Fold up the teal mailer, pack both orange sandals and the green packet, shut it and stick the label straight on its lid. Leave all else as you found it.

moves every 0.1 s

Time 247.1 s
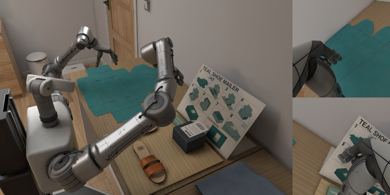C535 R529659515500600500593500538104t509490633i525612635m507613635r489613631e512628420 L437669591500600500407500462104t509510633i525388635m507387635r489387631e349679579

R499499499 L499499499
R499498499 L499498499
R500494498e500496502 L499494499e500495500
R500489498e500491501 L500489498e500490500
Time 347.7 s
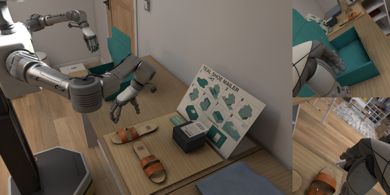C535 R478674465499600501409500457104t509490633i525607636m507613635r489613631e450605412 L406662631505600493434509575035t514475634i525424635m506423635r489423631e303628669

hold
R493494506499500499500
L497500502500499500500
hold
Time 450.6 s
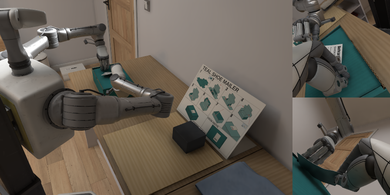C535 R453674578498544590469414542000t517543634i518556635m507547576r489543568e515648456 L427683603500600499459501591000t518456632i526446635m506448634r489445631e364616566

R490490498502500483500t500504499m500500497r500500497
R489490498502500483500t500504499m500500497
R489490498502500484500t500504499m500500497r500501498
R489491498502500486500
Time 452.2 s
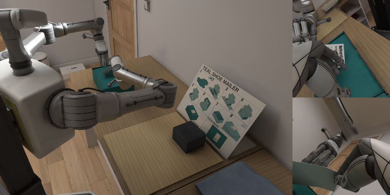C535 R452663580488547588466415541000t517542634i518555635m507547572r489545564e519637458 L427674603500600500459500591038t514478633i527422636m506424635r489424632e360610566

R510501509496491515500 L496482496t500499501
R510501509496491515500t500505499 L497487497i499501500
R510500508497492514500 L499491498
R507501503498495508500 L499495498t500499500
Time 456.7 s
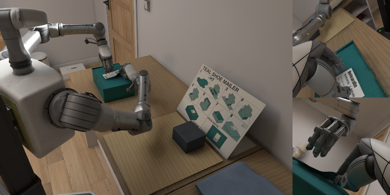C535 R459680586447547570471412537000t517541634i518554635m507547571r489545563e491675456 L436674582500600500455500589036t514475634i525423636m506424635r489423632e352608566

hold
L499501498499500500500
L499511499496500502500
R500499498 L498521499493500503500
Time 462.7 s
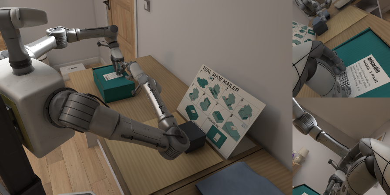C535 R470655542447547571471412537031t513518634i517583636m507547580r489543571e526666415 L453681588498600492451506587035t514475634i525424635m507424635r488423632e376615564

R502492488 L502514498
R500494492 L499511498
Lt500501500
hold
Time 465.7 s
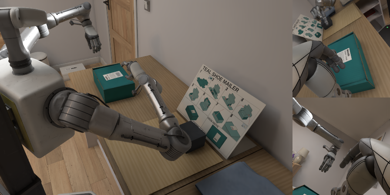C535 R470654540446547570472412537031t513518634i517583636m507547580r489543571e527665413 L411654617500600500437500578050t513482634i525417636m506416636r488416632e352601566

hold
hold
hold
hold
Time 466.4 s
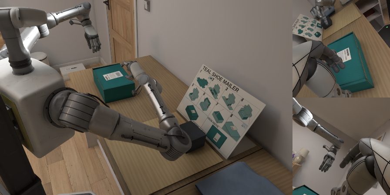C535 R470654540446547570472412537031t513518634i517583636m507547580r489543571e527665413 L411654617500600500437500578050t513482634i525417636m506416636r488416632e353600566

done
